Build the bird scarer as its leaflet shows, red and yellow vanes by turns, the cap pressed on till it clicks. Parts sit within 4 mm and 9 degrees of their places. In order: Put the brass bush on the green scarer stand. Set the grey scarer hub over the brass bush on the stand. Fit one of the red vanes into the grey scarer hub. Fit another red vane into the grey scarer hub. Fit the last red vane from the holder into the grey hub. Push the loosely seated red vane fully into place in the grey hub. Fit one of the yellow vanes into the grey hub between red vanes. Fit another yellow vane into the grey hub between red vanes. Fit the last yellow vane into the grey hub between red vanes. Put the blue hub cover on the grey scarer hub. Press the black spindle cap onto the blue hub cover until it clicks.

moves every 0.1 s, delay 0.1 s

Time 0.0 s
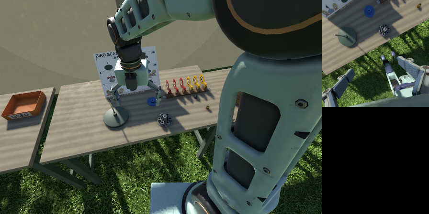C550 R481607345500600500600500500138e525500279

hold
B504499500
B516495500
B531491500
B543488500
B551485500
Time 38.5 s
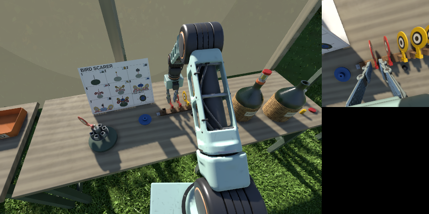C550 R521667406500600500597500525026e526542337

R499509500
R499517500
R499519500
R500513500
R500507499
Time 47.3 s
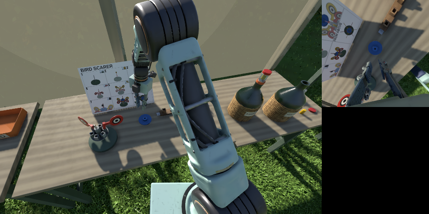C550 R480650381491599495589506455026e506525318

R548511525503482498500
R549511526503482498500
R548511526503482498500
R548511525503482498500
R548510525503483498500
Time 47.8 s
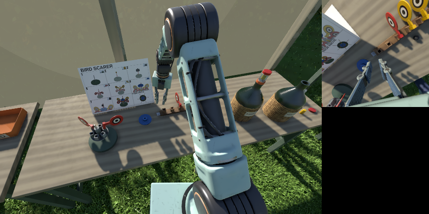C550 R506656394495600497599504488026e519531328

R549511525503483498500
R545513523502483498500
R540515521502485498500
R526516514502491498500
R512516506501496499500
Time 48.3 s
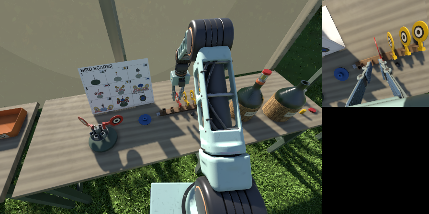C550 R531663407499600499598501520026e532540337

R503509502
R501503501
hold
hold
hold
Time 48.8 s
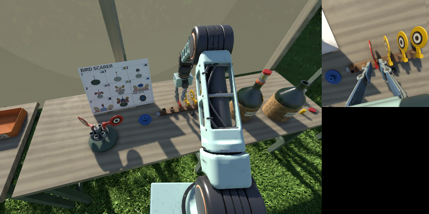C550 R535667409500600500597500524026e534544339

hold
R500509500500499500500
R500518500
R500520500
R500514500
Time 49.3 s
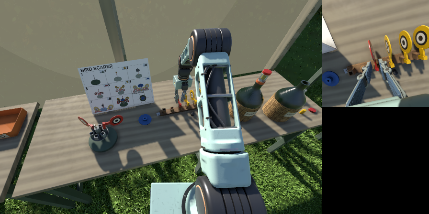C550 R535672409500600500597500525026e534546340

R500507499
hold
R500500500
R500500500500500500474
R500500500
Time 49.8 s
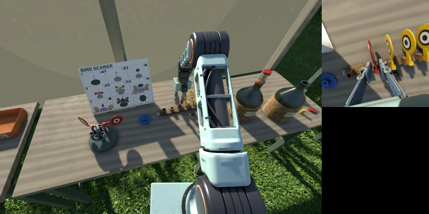C550 R535675409500600500597500525026e534548341

hold
hold
hold
hold
R500498500
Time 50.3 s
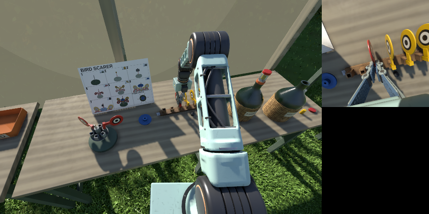C550 R535675409500600500597500525005e534548341

R500489500
R500480500
R500475500
R500476500
R500486500
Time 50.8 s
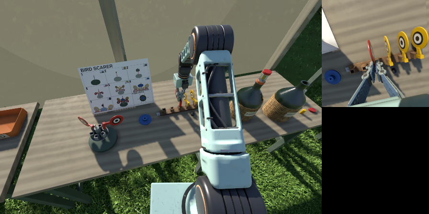C550 R535666409500600500597500525005e534544339

R500496500
hold
hold
R493497493500494500500
R484495485500486500500
